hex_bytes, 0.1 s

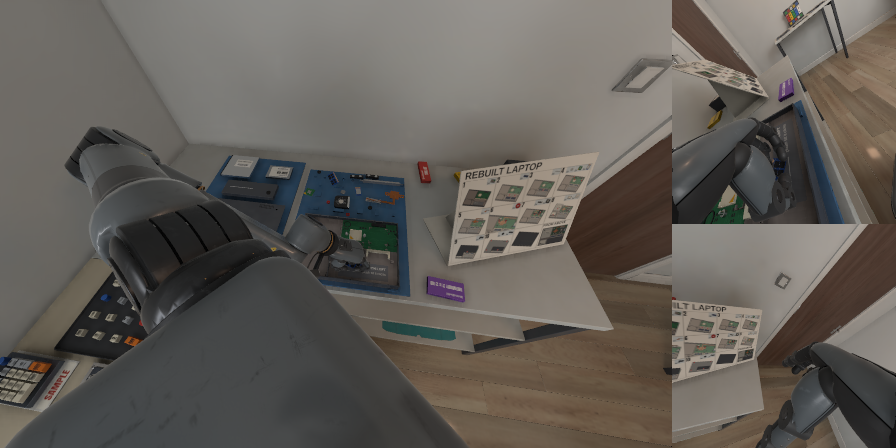R 555 231 109, 0 100 0, 74 0 68, 96, tips 17 -13 122, 29 106 123, 6 107 125, -18 107 121. L 43 625 279, 3 100 -1, -99 2 -13, 7, tips 17 -30 108, 25 -63 109, 6 -44 75, -13 -40 67. Base. Head 48 55. Camera 660, 0 82 58, 100 0 0

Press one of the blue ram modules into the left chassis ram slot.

800800800800800800000800800800800800800800800800800800800800800800800800800EED800800800800800800800800800800800800800800800800800
